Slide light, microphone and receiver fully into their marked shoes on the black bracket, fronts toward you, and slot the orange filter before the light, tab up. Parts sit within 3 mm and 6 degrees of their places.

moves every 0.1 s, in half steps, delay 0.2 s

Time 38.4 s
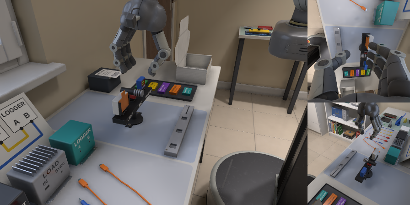C530 R492554396488599504407488533050t500462676i530536678m500535678r470536678e580437427

done
